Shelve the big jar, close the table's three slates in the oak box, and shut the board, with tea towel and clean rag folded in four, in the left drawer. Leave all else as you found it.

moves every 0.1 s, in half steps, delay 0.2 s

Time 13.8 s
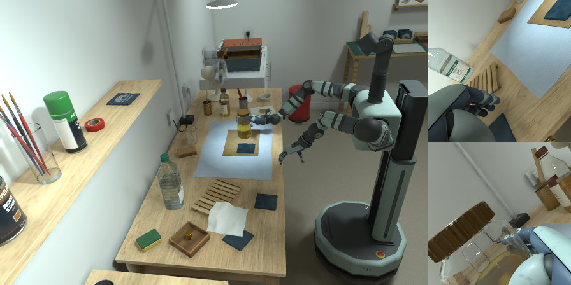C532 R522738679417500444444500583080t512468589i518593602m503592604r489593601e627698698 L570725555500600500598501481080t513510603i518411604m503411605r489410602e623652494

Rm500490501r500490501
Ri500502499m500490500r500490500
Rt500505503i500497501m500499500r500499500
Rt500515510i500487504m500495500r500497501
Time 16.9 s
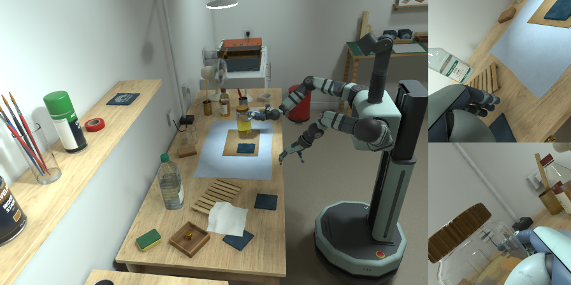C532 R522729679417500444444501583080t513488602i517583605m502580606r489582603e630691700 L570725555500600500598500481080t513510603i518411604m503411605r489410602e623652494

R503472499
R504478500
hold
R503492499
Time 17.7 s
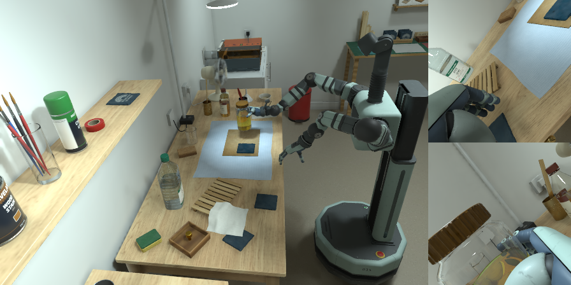C532 R522723679417500444444501583080t512488602i517583605m502581606r489582603e631688701 L570725555500600500598500481080t513510603i518411604m503411605r489410602e623652494

Rr501490501
hold
hold
hold
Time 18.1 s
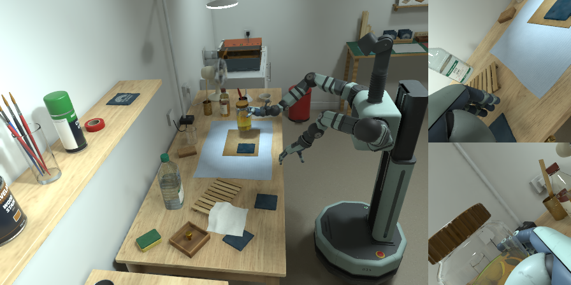C532 R522723679417500444444501583080t512488602i517583605m502581606r489582603e631688701 L570725555500600500598500481080t513510603i518411604m503411605r489410602e623652494

hold
R504492497
hold
hold
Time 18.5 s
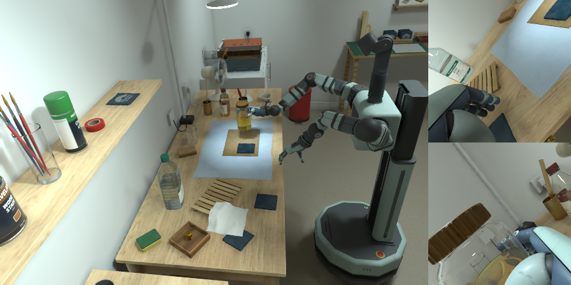C532 R522723679417500444444501583080t512488602i517583605m502581606r489582603e631688701 L570725555500600500598500481080t513510603i518411604m503411605r489410602e623652494

hold
R508480497
R512464493500504500500t500526503i500472501m502477497r500490501
R517446488500506500500
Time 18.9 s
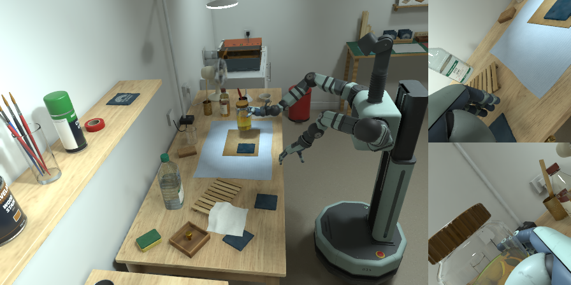C532 R522723679417500444444501583080t512488602i517583605m502581606r489582603e632687702 L570725555500600500598500481080t513510603i518411604m503411605r489410602e623652494

R521434484500506500500
R521428484500508500500e522468510
R521430484500508500500e523472511
R520430485500508500500
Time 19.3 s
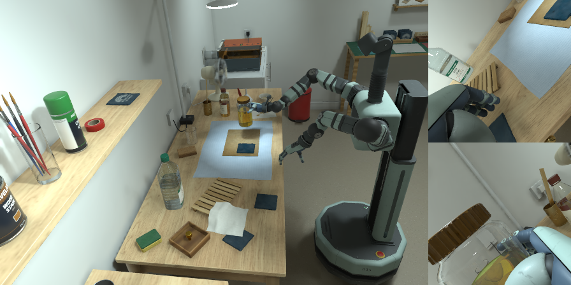C532 R525712677415500447447501585080t512488602i517583605m503581606r489582603e637680704 L570725555500600500598500481080t513510603i518411604m503411605r489410602e623652494

R520428485500508500500
R521428484500508500500
R521428484500508500500
R521430484500508500500
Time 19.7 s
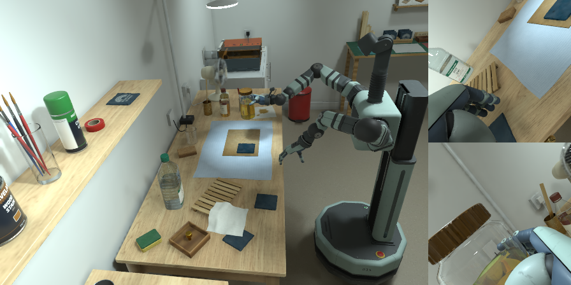C532 R529697674412500453453501588080t512488602i517583605m503581606r489582603e642674706 L570725555500600500598500481080t513510603i518411604m503411605r489410602e623652494

R521430484500508500500
R521430484500508500500
R520428485500508500500
R519430483500508500500
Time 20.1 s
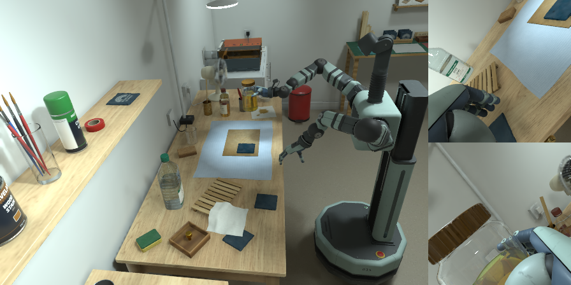C532 R533683671409500458458501591080t512488602i517583605m503581606r489582603e644668705 L570725555500600500598500481080t513510603i518411604m503411605r489410602e623652494

R521430484500508500500
R521428484500508500500
R521428484500508500500
R521428484500508500500
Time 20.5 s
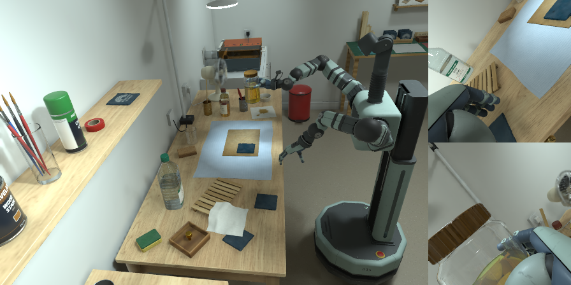C532 R536669668407500464464501593080t512488602i517583605m503581606r489582603e644661702 L570725555500600500598500481080t513510603i518411604m503411605r489410602e623652494

R521430484500508500500
R521430484500508500500e490470471
R521430484500508500500
R520430485500508500500
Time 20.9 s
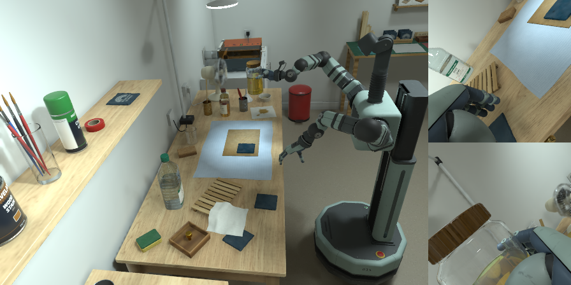C532 R540654665405500469469501595080t512488602i517583605m503581606r489582603e643654696 L570725555500600500598500481080t513510603i518411604m503411605r489410602e623652494

R520432485500508500500
R518442486500508500500
R513458491
R509478495
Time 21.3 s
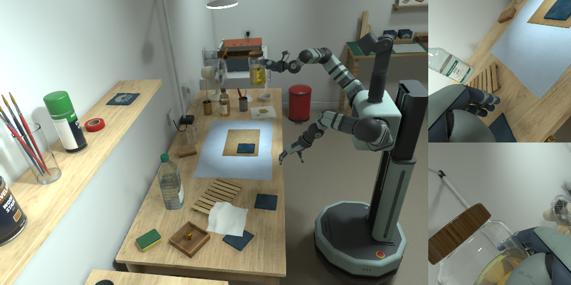C532 R543640662403500475475501597080t512488602i517583605m503581606r489582603e643647689 L570725555500600500598500481080t513510603i518411604m503411605r489410602e623652494

Re503492493
R504496500
hold
hold
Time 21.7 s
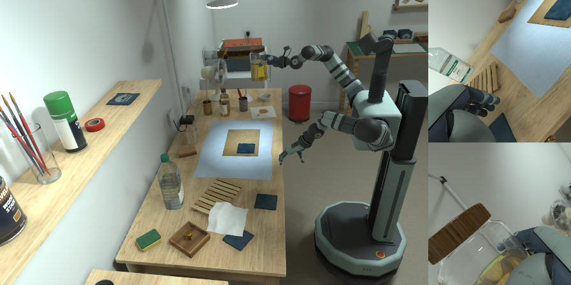C532 R544637661403500476476501597080t512488602i517583605m503581606r489582603e644645687 L570725555500600500598500481080t513510603i518411604m503411605r489410602e623652494

hold
R504496500500502500500 B502502502
B507506507
B515512514
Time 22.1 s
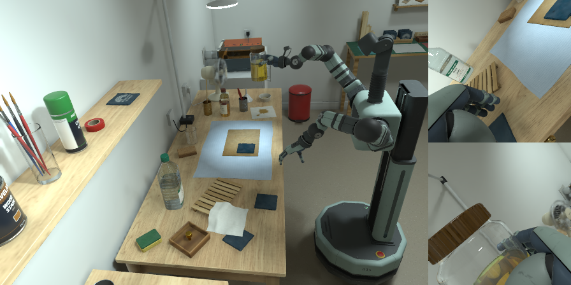C532 R544637661403500476476501597080t512488602i517583605m503581606r489582603e643645687 L570725555500600500598500481080t513510603i518411604m503411605r489410602e623652494

B523519522
B530525529
B536531535
B542536541
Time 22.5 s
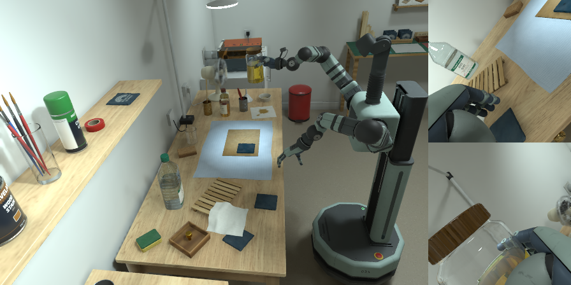C532 R533637650404500472472501596080t512488602i517583605m503581606r489582603e627645678 L564724545499600500599501486080t513510603i518411604m503411605r489410602e618652484

R506492496 B546539545
B548542548
B550544549
B551545550
